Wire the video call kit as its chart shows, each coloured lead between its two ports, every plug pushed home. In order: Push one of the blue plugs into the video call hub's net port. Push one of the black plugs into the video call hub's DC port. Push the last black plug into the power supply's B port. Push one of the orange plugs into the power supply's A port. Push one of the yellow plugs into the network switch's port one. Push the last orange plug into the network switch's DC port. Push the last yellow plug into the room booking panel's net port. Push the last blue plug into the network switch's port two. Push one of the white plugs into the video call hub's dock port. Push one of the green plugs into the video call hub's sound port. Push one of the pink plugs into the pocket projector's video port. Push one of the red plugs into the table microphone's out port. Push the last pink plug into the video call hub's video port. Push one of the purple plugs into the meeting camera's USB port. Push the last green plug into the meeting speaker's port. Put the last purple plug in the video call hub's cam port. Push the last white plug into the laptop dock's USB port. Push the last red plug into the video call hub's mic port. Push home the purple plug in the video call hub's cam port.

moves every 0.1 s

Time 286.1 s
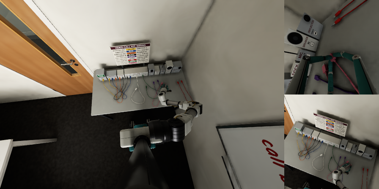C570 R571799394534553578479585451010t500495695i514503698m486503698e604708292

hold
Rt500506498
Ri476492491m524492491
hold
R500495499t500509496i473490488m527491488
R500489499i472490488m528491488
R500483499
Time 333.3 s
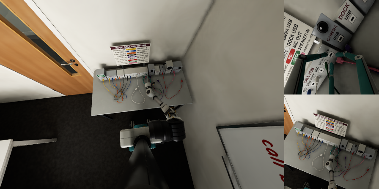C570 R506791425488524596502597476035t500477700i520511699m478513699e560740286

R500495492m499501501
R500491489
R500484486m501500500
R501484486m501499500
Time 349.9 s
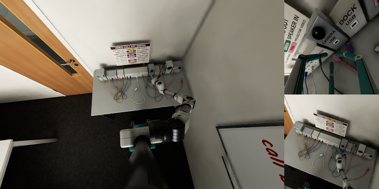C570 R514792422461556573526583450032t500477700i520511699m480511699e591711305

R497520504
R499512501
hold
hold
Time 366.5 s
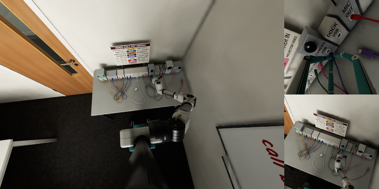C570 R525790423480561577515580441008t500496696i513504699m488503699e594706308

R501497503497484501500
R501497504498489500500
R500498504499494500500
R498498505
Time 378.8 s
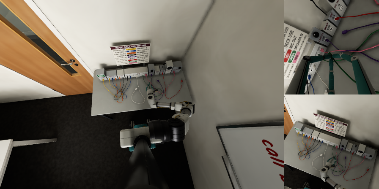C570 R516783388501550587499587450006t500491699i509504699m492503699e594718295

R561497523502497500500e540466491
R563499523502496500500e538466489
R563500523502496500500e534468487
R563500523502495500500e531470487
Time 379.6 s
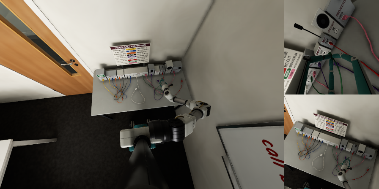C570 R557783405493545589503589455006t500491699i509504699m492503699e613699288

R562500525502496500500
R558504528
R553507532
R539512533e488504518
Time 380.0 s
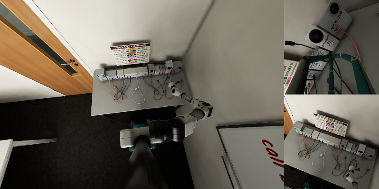C570 R578785416489543590505590457006t500491699i509504699m492503699e615697287

R525514532499500500500e483506524
R511513526
R503510520
R499505511
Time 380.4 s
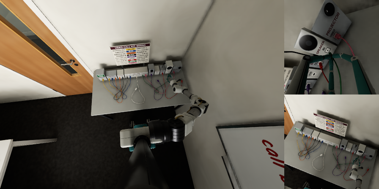C570 R583790425489544589505590457006t500491699i509504699m492503699e609699294

hold
hold
hold
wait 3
R496496497
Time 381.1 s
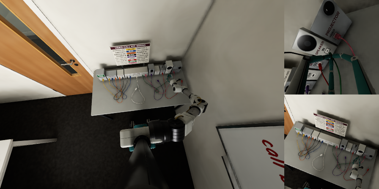C570 R583791426489544589505590456006t500491699i509504699m492503699e608699295

hold
hold
hold
hold
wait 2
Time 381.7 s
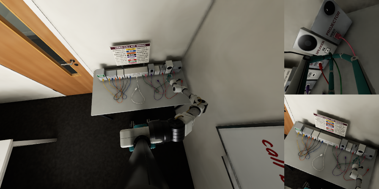C570 R583790426489544589505590456006t500491699i509504699m492503699e608700295

R497496501500497500500
R499495504500495500500
R500495506
R500497505
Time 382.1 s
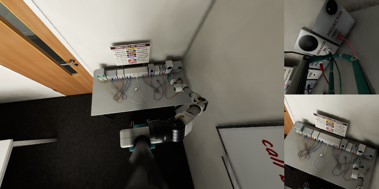C570 R583790427486544589506590457006t500491699i509504699m492503699e608697298

R497499504499499500500
R497499503
R496499502
R496499502
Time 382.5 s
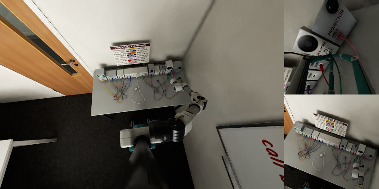C570 R582790429485544588507590456006t500491699i509504699m492503699e607696300

R497499502
R497498503
R497497504
R497496505
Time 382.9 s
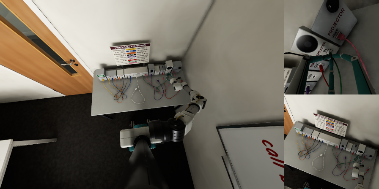C570 R582790430485545588507589456006t500491699i509505699m492504699e606696302

R497496506
R497496506
hold
hold
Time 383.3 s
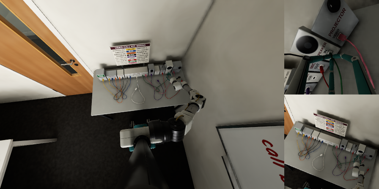C570 R582790432485545588507589456007t500491699i509506699m492505699e605696304

R497496501
hold
hold
R497497500
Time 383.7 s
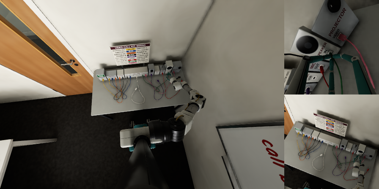C570 R582790432485545588507589455007t500491699i509506699m492505699e605696304

R497497498502500500500t500498500i501500500m500501500
R497500496507501500500t500496501i503501501m497502501
R497504493512502501500t500496501m496502501
R498509490516504502500i503500501
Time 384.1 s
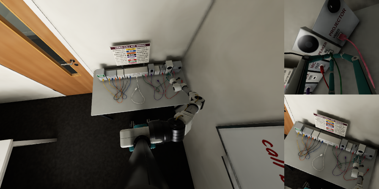C570 R581791431486538591506593463013t500487699i512506700m489507700e604699302

R499510489518504502500t500499500
R500507490
R500502493508502500500
hold
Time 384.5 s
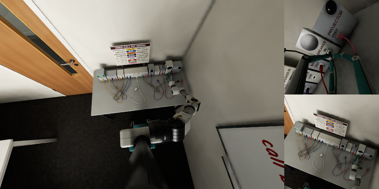C570 R582792429488525596503597475015t500486699i512507700m488507700e599708299

Ri499500500
R499498499
hold
Rt500505500i496498500m505498500
hold
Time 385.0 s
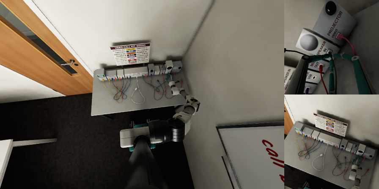C570 R582792429489524596503597476014t500486699i512507700m488507700e599708299

Rt500501500i497499499m503499499
Rt500506498i491495497m508495497
Rt500501500i499499500m500499500
Rm500499500
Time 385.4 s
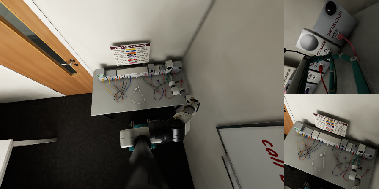C570 R582792429489524596503597476004t500491699i507504699m493504699e599708299

Rt500504499i494497498m506497498
Rt500508497i490494496m510494496
Rt500506498i492496497m507496497
Rt500504499i495497498m505497498
Rt500502499i496498498m503498499
Ri497498499
R499497500t500501500i498499499m502499500
R498495502t500502500
R498494504i496498499m503498499
R498494506i497498499
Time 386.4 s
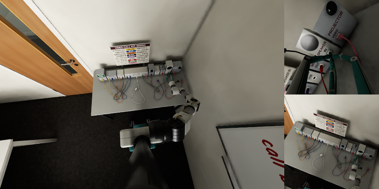C570 R582792430489524596503597476003t500492699i507505699m494504700e599708300

R498495507m502498499
R498496507i498498499
R497497507t500501500
R497496508m502498499
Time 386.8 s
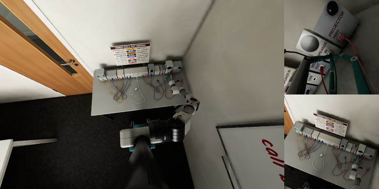C570 R582791432489524596504597476004t500493699i507506699m493505700e598708301

R497496508
Rm503498499
Ri496496499m504497499
Rt500501500i495495498m505496498
hold
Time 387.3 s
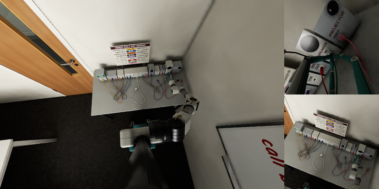C569 R582791433489525596504597476003t500495698i507507699m493506699e598708302

hold
Ri494494498m505495498
Rm506495498
Rt500501500i493494497
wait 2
R497496506i493493497m507494497
R497496507t500502500i492493497m509494497
R497496508
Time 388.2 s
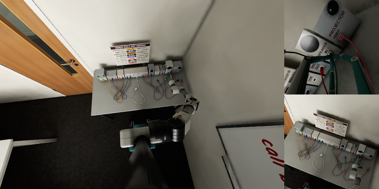C569 R582791433489524596504597476003t500494698i507506699m493505699e597708302

Rt500503500i491492497
Ri491493497
hold
Rt500501500i493494497m507495497
Rt500500501i494494498m505495498
R498497503t500500501i497497499m503498499
R498497500t500501500i499500500m501500500
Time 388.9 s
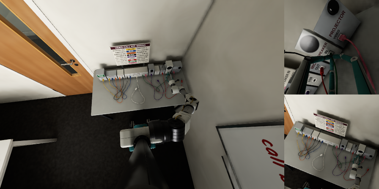C569 R581791434489524596504597476004t500495698i508507700m493506700e597708303

R498497498t500499500i501500500m499500500
R498497497t500498500i501500500m499500500
R499496495t500497500i502500500m498501500
R499494493t500496500i502501500m497501500
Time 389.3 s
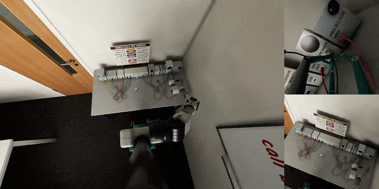C570 R581791432489524596503597476008t500492698i510508700m491507700e598708301

R500490489t500490501i507503499m492504500
R500484485t500489501i508503499m492504500
R496483477500499500500t500491501
R485486467499498500500i503500500
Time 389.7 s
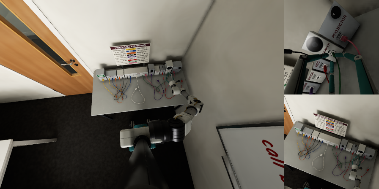C570 R582787428489524596503597476026t500481699i517511699m483510700e603706296

R475491459496495499500
R470492456492490498500t500499500
R471492458488486497500
R473492461486483496500
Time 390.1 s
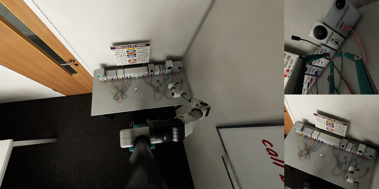C570 R571785413479534591509594467028t500479699i518510699m483511700e612700288

R473493463485482495500
R473494462485482495500
R473495461487484496500
R475496461490489497500
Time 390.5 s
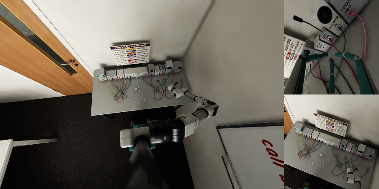C570 R562785401464549579521587455028t500479699i518510699m483511700e619688287

R477497465493493498500
R480498471
R485497481
R490498488
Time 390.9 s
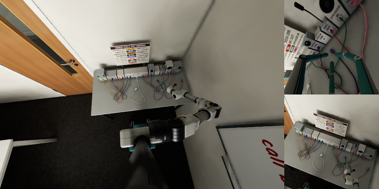C570 R556785392462553575524585452028t500479699i518510699m483511700e622686283

hold
hold
hold
hold
R497498498
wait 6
R496499498
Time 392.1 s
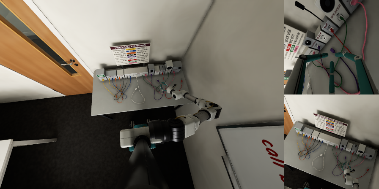C570 R556785391462553575524585452028t500479699i518510699m483511700e622686283

hold
hold
hold
R491499511501499500500
R484501525501497500500
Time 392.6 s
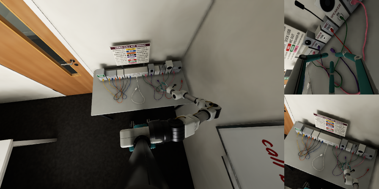C570 R555785392461553575524585453028t500479699i518510699m483511700e621686284

R477507540501496500500
R476513547500496499500
R480521538
R486525525
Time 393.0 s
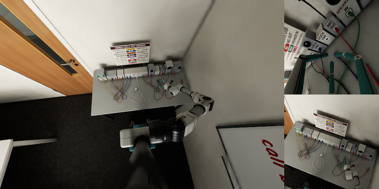C570 R548790406458552574526585455028t500479699i518510699m483511700e612688298

R493525511
R496519504
R498512501500500499500
hold
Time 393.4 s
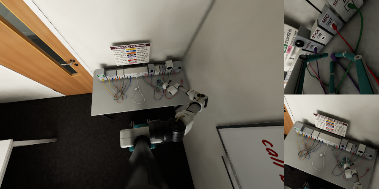C570 R547797409458553574527585454028t500479699i518510699m483511700e607692304

hold
R499499498500500500500
hold
hold
Rm499501499
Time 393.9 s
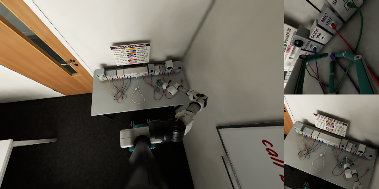C570 R547798409458553574527585454028t500479699i518510699m483510700e607692304

R498499499t500505500i495498500m505498500
R498501500t500510500i491495500
R497501500i496498500m508496500
Rt500504500
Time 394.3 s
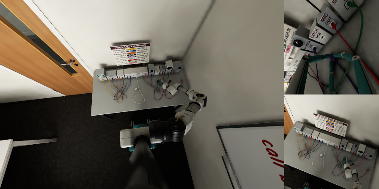C570 R546798410458553574527585454016t500488699i513507700m486507700e606692305

Rt500502499i494498498m506498498
Rt500507497i486493495m512494495
Rt500513495i478489492m520490492
Rt500516494i473487489m525488489
